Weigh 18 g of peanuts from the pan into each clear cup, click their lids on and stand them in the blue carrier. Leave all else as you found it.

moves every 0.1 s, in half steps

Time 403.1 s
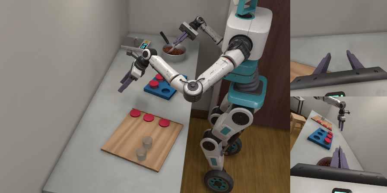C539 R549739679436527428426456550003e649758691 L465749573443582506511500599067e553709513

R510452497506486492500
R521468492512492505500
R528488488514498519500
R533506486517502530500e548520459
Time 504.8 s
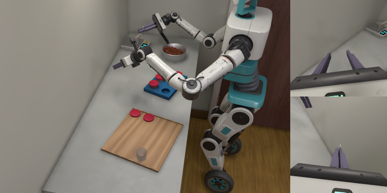C539 R489730705409522465458447574003e610741691 L462733604446563556572500569067e551708515

R486480529470500484500
R484480530472500483500
R484482530472500483500
R484484530473500485500
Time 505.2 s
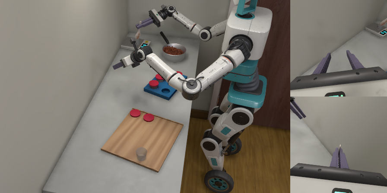C539 R486726712412525459453470583003e603731698 L462733604446563556572500569067e551708515

R484486532473502485500
R484488530473502485500
R485492527478500488500
R488494522482500489500
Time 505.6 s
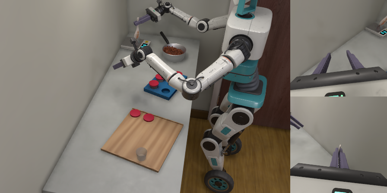C539 R482723718415526454451493587003e598719704 L462733604446563556572500569067e551708515

R492496517487502491500
R496498509493500496500
R497500503498500499500
hold
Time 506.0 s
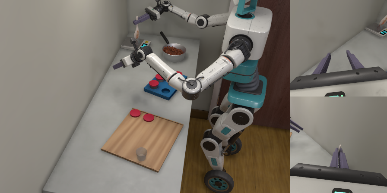C539 R481723720416526453451501587003e597713707 L462733604446563556572500569067e551708515

R500500500
hold
hold
hold
R503490495503500503500
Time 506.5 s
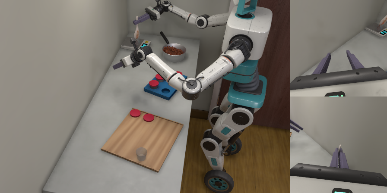C539 R481723720416526453451500587003e597713707 L462733604446563556572500569067e551708515

R509478487508500506500
R522466475513498509500
R539458462518496511500e516556470
R569472451516490512500e530570466
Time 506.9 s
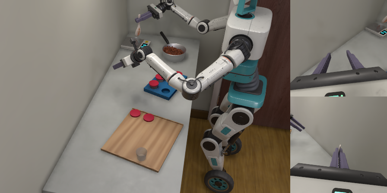C539 R486716715415526455451489586003e600723702 L462733604446563556572500569067e551708515

R596490445511486509500e545578470
R610502441509482508500e553576476
R612504440509480508500e556566479
R612508442509480508500e556558479
